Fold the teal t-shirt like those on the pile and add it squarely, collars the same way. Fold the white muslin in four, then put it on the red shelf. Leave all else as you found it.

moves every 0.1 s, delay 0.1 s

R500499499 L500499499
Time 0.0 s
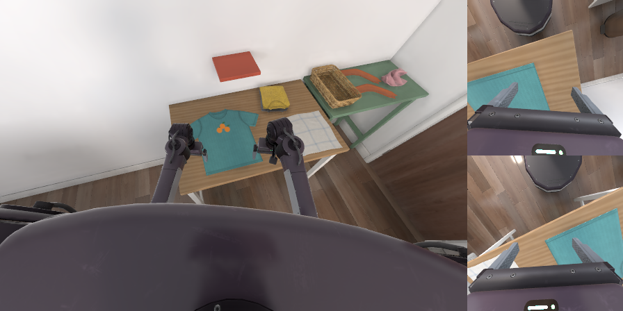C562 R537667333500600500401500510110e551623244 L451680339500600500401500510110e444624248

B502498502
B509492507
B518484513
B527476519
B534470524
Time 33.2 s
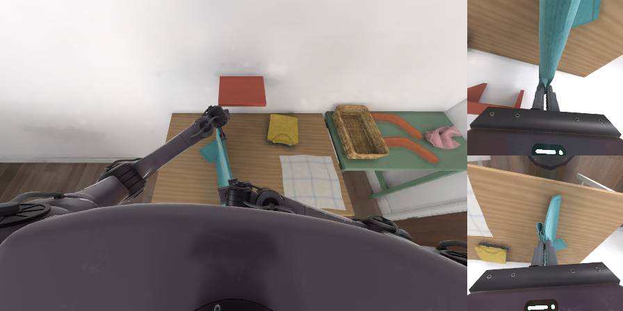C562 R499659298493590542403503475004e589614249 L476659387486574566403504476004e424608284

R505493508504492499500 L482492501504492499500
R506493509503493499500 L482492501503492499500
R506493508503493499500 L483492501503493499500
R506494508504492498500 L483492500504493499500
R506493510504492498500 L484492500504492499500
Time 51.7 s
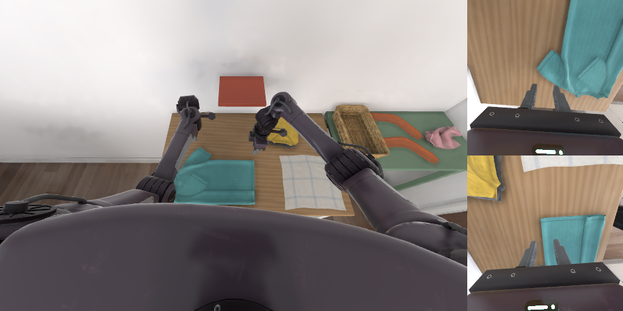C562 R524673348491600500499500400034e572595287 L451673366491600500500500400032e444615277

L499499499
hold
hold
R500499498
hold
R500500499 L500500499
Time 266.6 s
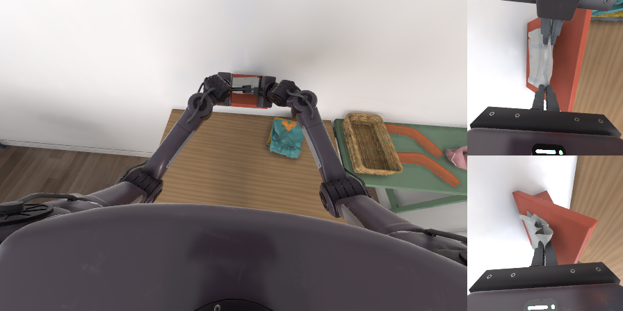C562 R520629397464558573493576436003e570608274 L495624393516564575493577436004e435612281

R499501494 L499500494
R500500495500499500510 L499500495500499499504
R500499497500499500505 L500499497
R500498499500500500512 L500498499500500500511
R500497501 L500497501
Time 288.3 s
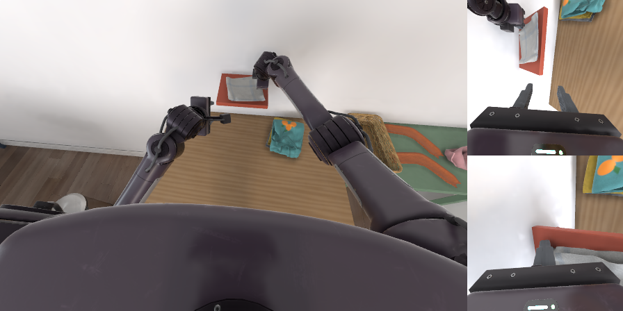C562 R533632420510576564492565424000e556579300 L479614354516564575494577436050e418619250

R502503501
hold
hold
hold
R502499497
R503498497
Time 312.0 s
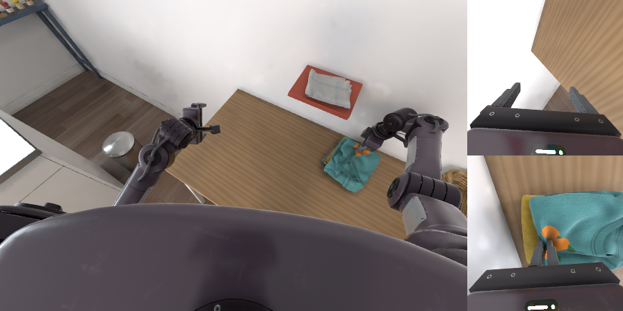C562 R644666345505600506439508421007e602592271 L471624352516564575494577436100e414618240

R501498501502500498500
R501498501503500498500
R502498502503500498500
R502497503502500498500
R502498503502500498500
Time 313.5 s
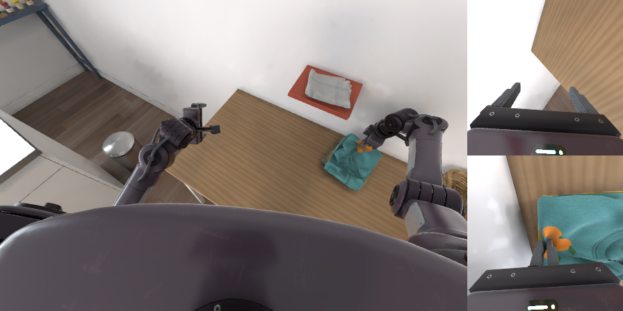C562 R649665351514598517440522423006e603594267 L471624352516564575494577436100e414618240

hold
R499498500
R500498502501500499500
R502498503502500498500
R502498503503500498500
R502498503503500498500
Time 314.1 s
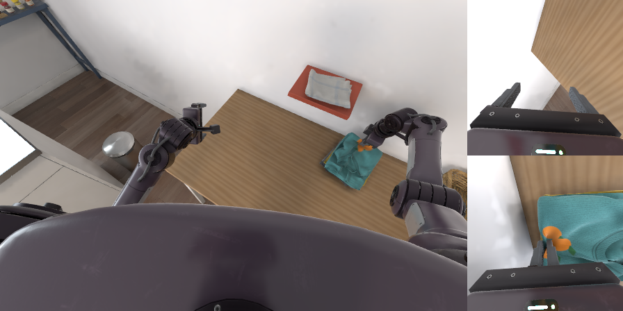C562 R650664352515597519441525423006e603594267 L471624352516564575494577436100e414618240

R502498503503500497500
R502498502504500497500
R501498501504500498500
R500498501503500498500
R500498500503500497500
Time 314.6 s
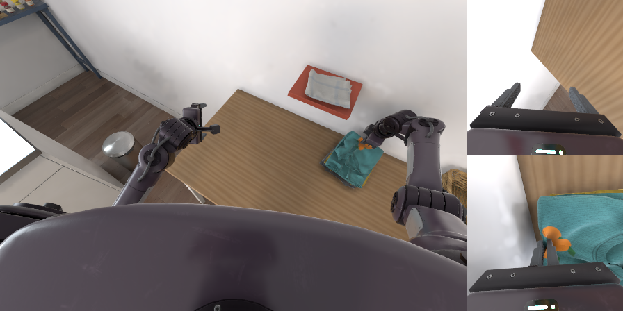C562 R651664354519595525442532425006e604595264 L471624352516564575494577436100e414618240

R500498500503500497500
hold
R499498499501500500512
R499498500501500500500
R500497500501500499530
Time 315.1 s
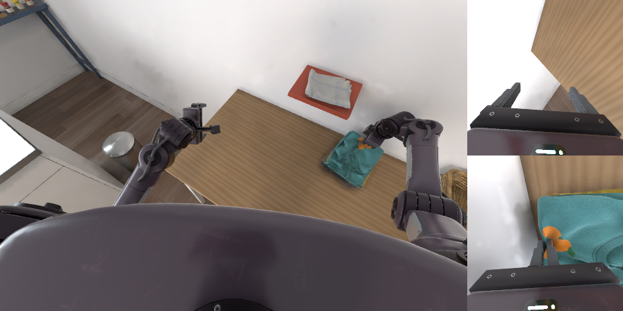C562 R652664354522593528443536426006e604597262 L471624353516564575494577436100e414618240

R500496500502500498500
R500496500502500498500
R499497499
hold
hold
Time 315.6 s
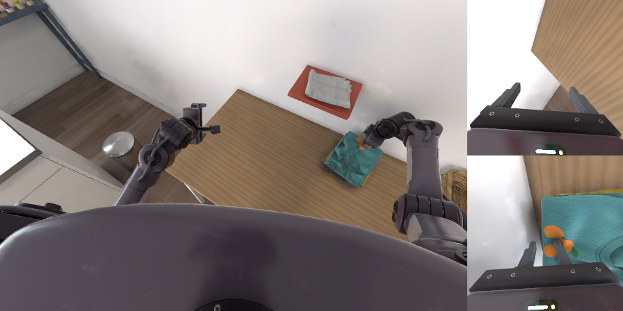C562 R652663355524592530444539427036e604598260 L471624352516564575494577436100e414618240

hold
R499497499
R499496499
R499494499
R498492499500500500503
R498490498
R499488498
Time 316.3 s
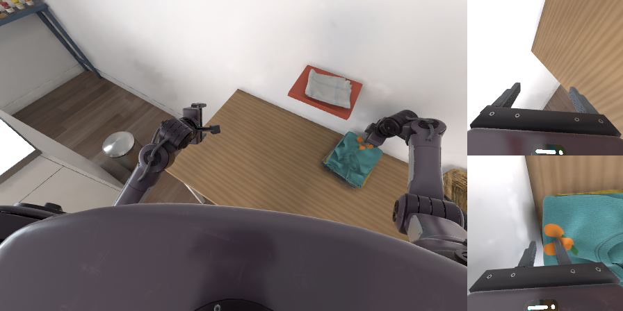C562 R652660355524592530444539427036e604597260 L471624352516564575494577436100e414618240

R499486498
R498484499
R498483498
R498483498
R499489498
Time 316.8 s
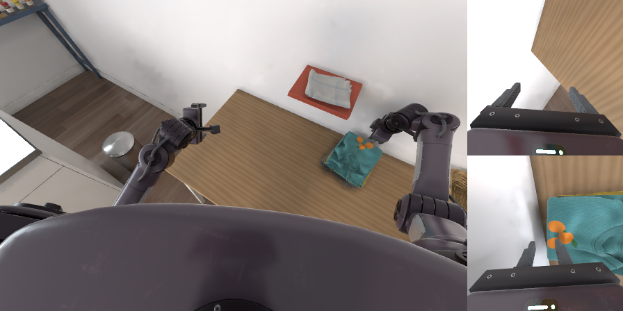C562 R652653354524592530444539427039e605597260 L471624352516564575494577436100e414618240

hold
R499499499
hold
R498499498
R494498494501500500500
R490497488
R485496481501500499500
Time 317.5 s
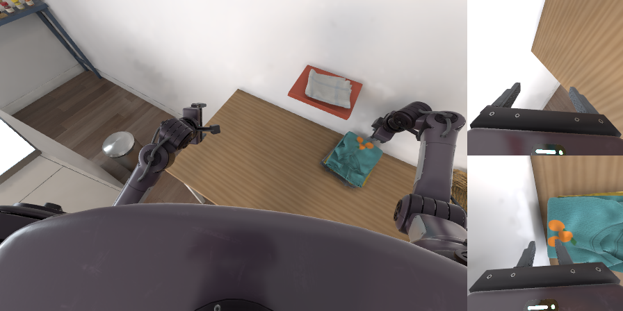C562 R651651353524592531443539427039e605598259 L471624352516564575494577436100e414618240

R481496476502500499500
R479498475502500499500
R480499475501500499500e489516476
R481500476501500499500
R481502476502500499500
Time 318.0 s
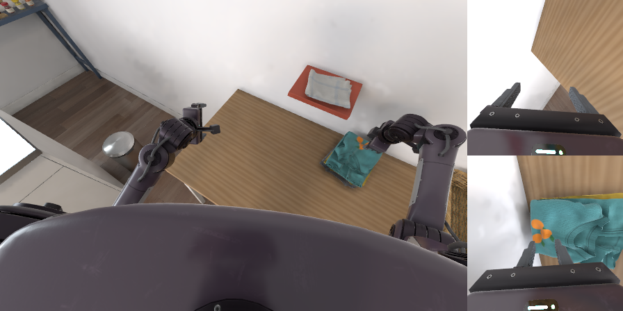C562 R642650342526591534444542429039e601606246 L471624353516564575494577436100e414618240

R481503476
R481504477501500499500
R481507478501500499500
R482508479501500499500
R486506484501500499500
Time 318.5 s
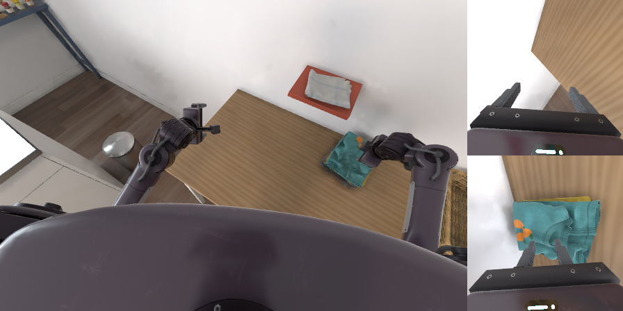C562 R632653329528589536445545430039e596611230 L471624353516564575494577436100e414618240

R490504489501500499500
R495502494
hold
hold
hold
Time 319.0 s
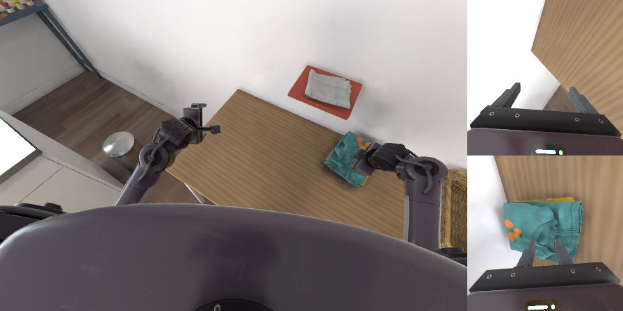C562 R627655324529588537446547430039e595612222 L471624353516564575494577436100e414618241

R499499499
hold
R499500499
R500501499
R500500499
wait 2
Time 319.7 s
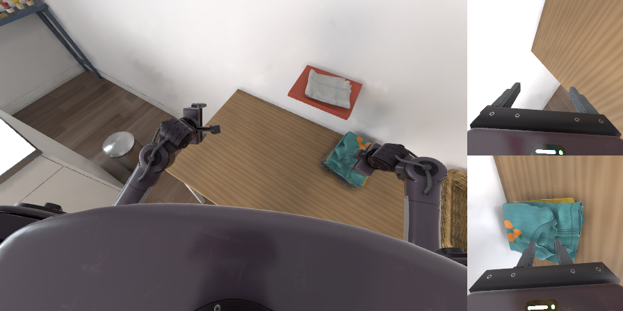C562 R628656324529588537446547430039e595611222 L471624353516564575494577436100e414618240

R497502499501500499500
R496505499503499498494
R495508499504499498500
R494510499504500497490
R494511500505500496500
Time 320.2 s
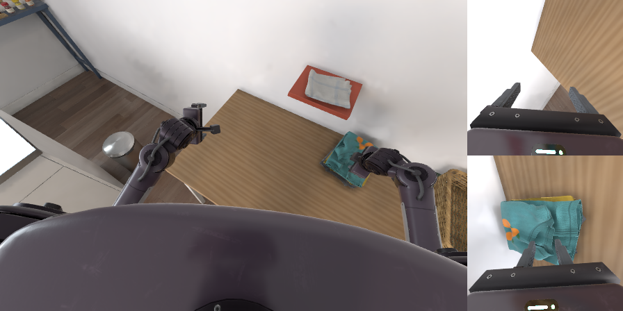C562 R626659324531586541447551432039e597609217 L471624353516564575494577436100e414618240

R495511500505500496494
R498509500
R500508500502500499500
R500508500
R500507501
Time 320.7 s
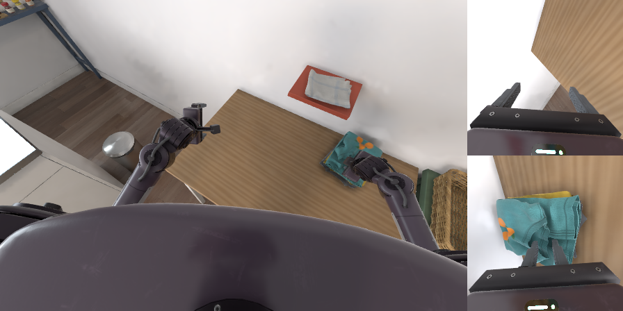C562 R625665324535582545450557435028e601605212 L471624353516564575494577436100e414618241

R502505503
R502506503
R503505503
R504506504
R505506504
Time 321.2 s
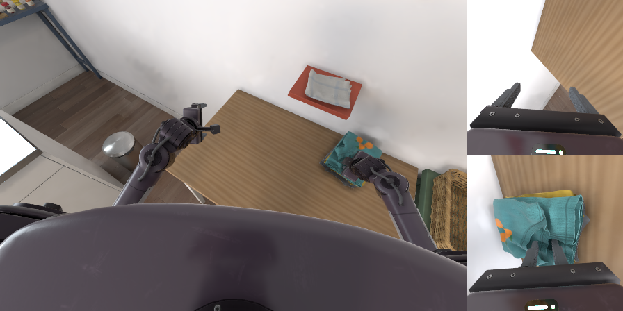C562 R627667327535582546450558435027e602605214 L471624353516564575494577436100e415618241

R504507503
hold
R503507500
hold
hold
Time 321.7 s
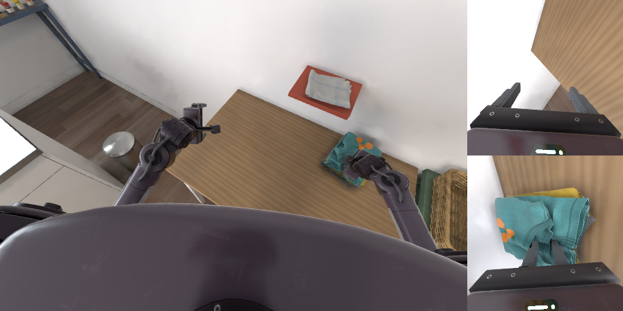C562 R628667328535582546450558435027e603605216 L471624353516564575494577436100e415618241

hold
hold
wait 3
R502506499496500502500
R502506499493500505500
R502505499492500506500
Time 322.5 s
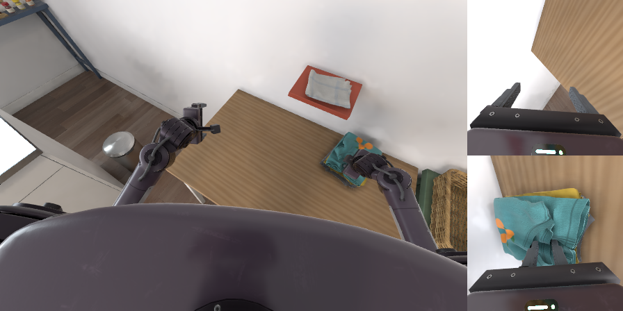C562 R628667328533584543449554433027e602606217 L471624353516564575494577436100e415618241

R502504499491500506500
R502503498491500506500
R502503498492501506500
R501503499492500506500
R500502498491500506500
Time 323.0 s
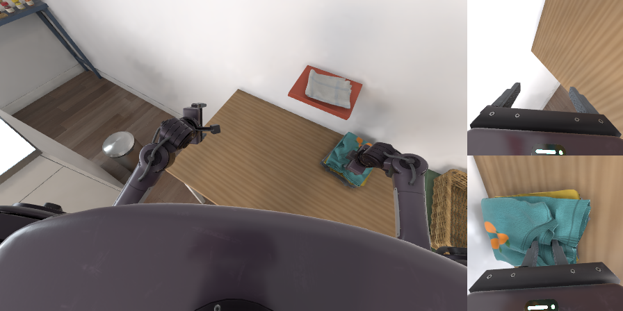C562 R628668328522593529443537427028e597611229 L471624353516564575494577436100e414618241

R500502498491500506500e492503532
R500502499492500506500
R500502499492500506500
R499502498492500506500
R499501498495500503500
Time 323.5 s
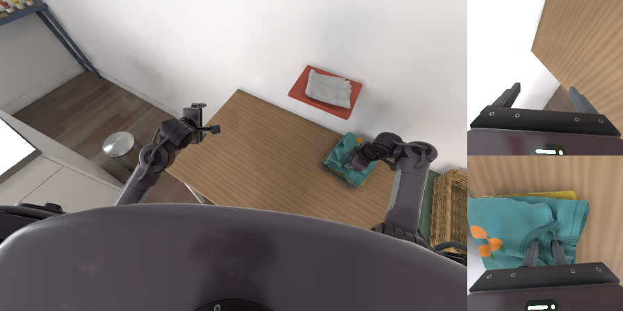C562 R628669328510598514440518422028e594612245 L471624353516564575494577436100e414618240

hold
hold
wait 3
R499500499500500500492
R498500498500500500490
R498500497
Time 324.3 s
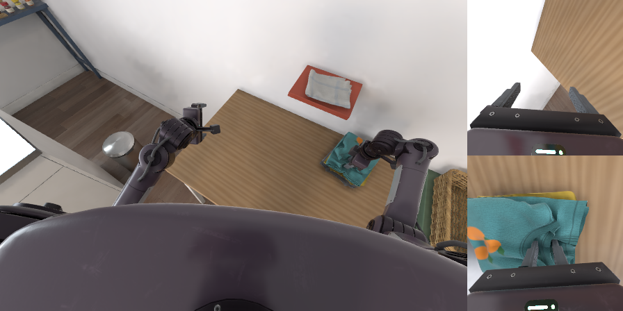C562 R628669328509599511439514422028e593611249 L471624353516564575494577436100e414618240

R497500497
R496500496
R496499496500500500490
R496499496500500500491
R496499496500500500495
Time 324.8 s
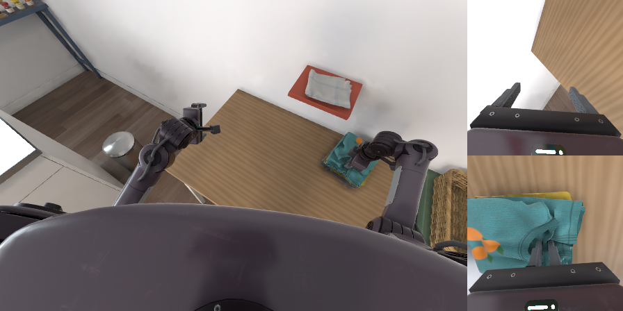C562 R627670326509599511439514422010e592612249 L471624353516564575494577436100e414618240

hold
R498499498
hold
hold
hold
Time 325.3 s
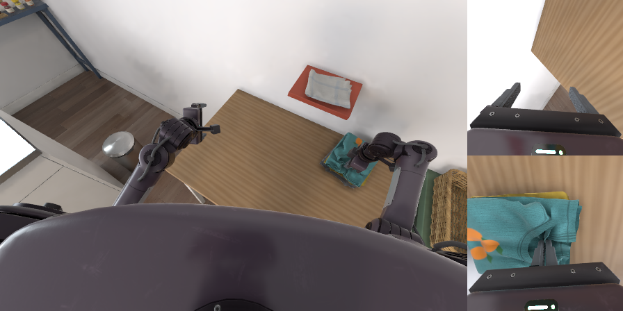C562 R626670325508599511439514422003e592612248 L471624353516564575494577436100e414618240

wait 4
R499497499
R499495500e496502504
R499492502501500499500e481508509
R498492499e467512512
R497494496500500500500e471509511
R497495496e483503507
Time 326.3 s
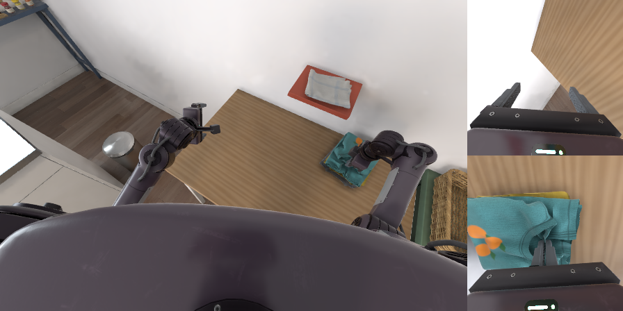C562 R626667325509599512439515422003e583615251 L471624353516564575494577436100e414618240

R498495496e490502505
R497496496e491501504
R496497496e491501503
R496496495499500500500e490501502
R496497494e489502502
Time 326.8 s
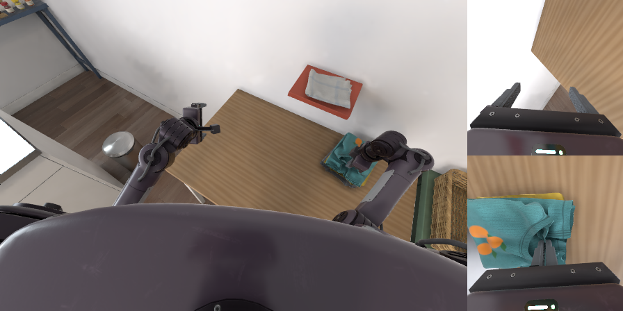C562 R624665324509599512439515422003e576617254 L471624353516564575494577436100e414618240

R495497494e490503500
R495498493e491503499
R495498494e492502498
R496499494e493502498
R497499496e495502498
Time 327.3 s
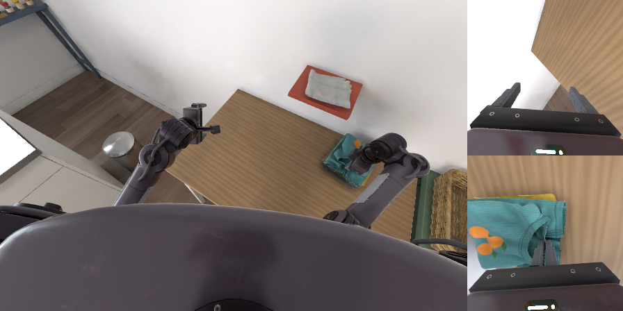C562 R622665321509599511439514422003e569619254 L471624353516564575494577436100e414618240

R498499498e498501499
Re501500500
hold
hold
R498499497501500500500
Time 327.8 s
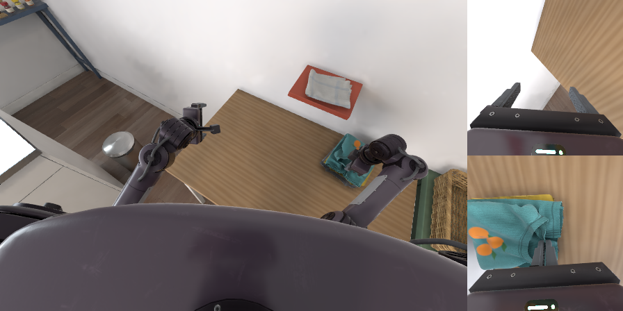C562 R622664320509599511439514422003e568619254 L471624353516564575494577436100e414618240

R496499496502500499500
R496500496
R497500496501500499500e498503490
R498499497e498503489
R498500497501500499500e500502491
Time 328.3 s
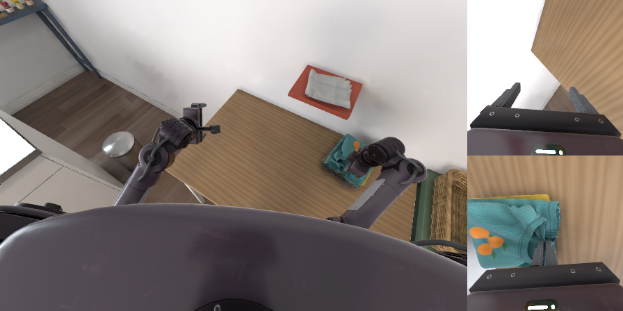C562 R620665319510599513439516422003e566621250 L471624353516564575494577436100e414618240

hold
R499499499501500500512
R497497498501500499500
R495497495501500499527
R495497493502500499500
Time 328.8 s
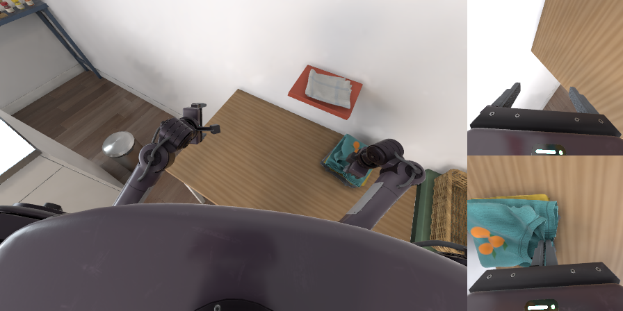C562 R619664318512598515440519422003e565621247 L471624353516564575494577436100e414618240

R495497494502500499500
R497498496501500499500
hold
hold
hold
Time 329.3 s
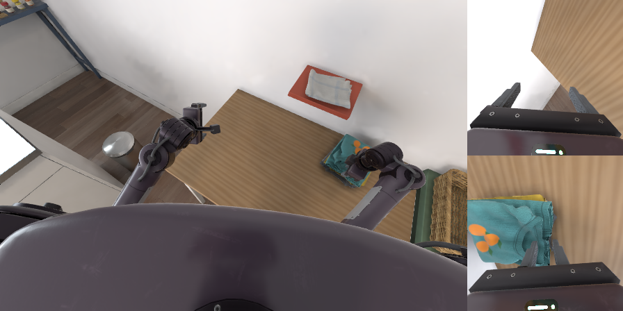C562 R618664316513598517440521423030e563622244 L471624353516564575494577436100e414618240

R499496499501500499500
R499492499502500499504e495501497
R499488499502500499500e490500502
R499485499502500499506
R500483499502500498500
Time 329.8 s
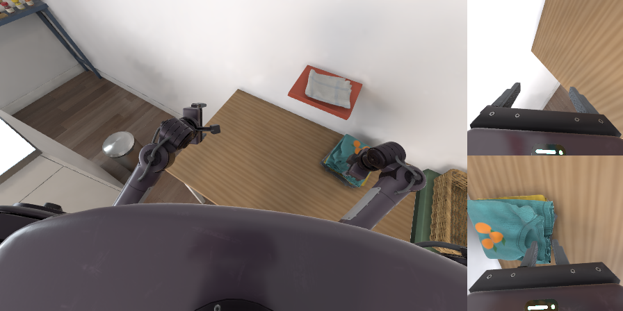C562 R618660316514597519440524423031e560623244 L471624353516564575494577436100e414618240

R500482499502500498508e489499506
R499482499502500498500e489500503
R498482499503500497508e491500501
R498482498504500497500
R497481498504500497508
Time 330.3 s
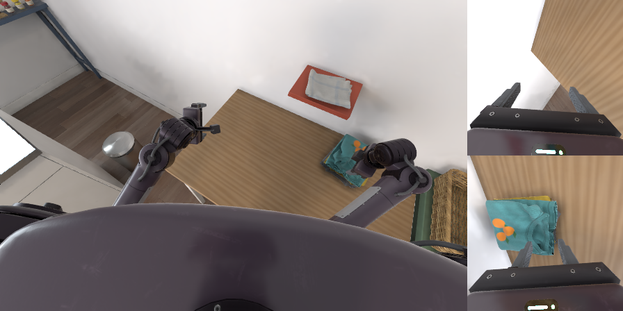C562 R618650316519595524442530425052e554622247 L471624353516564575494577436100e414618240

R496480498504500497500
R497481498504500497500
R498488498503500498500
R499496498501500499500
hold
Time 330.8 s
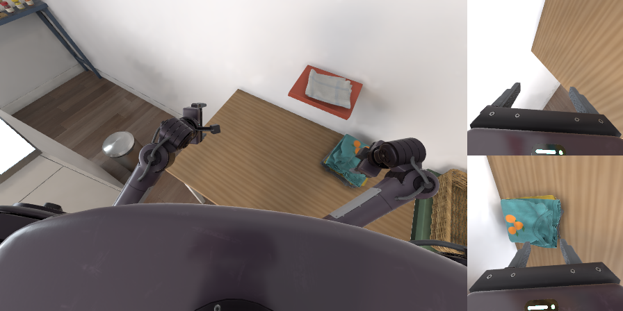C562 R616642315523593530443538427060e548621249 L471624353516564575494577436100e414618240

hold
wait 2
R500499500
hold
hold
R500499499
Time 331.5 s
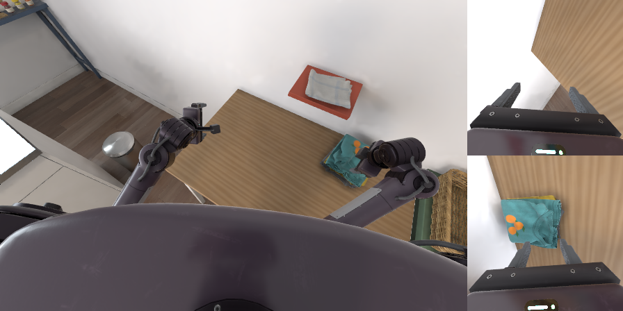C562 R617642316523593530443538427060e548622248 L471624353516564575494577436100e414618240

hold
R500499498500500500503
R499497495501500499500
R498495492
R499496493e496501492
R499498498501500500500e502503484
Re505504481
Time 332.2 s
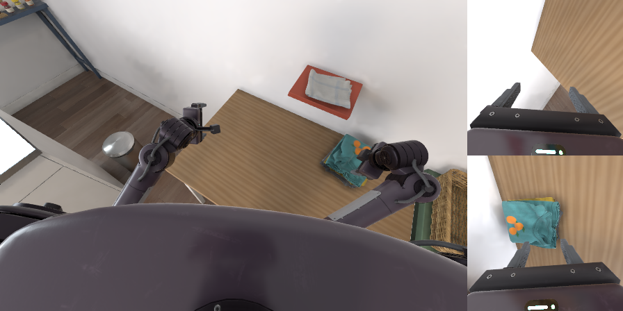C562 R616641314524592531444539427063e546622247 L471624353516564575494577436100e414618240

Re505503481
Re505503482
Re506502484
Re506502485
Re506501486
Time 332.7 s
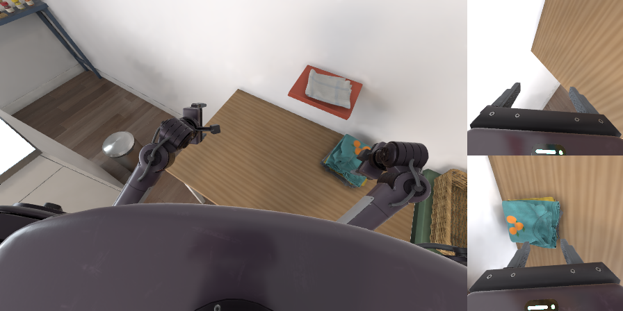C562 R616641314524592531444539427063e548623237 L471624353516564575494577436100e414618240

Re507501487
Re508501488
R500498497500500499507e507501489
R499494490502500498500e498499488
R497490484503500498500e488498487
